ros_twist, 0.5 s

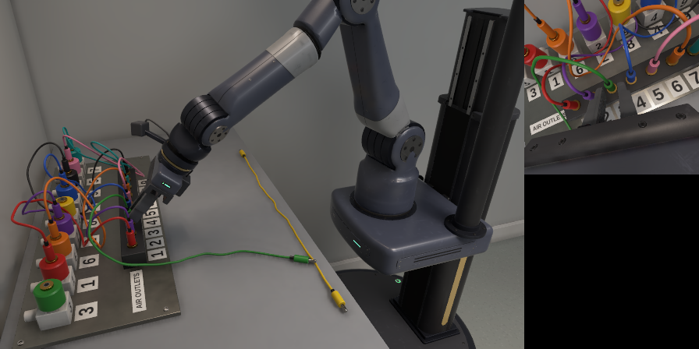R 649 59 65, 62 -11 -77, -17 -99 0, 21. Base. Camera 625 751 498, -27 -84 -48, -95 31 0

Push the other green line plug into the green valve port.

twist: {linear: {x: -0.136, y: 0.025, z: 0.172}, angular: {x: 0.10, y: 0.24, z: -0.04}}
gripper: {position: 0.021}
cmd_vel: {linear: {x: 0.000, y: 0.000}, angular: {z: 0.000}}
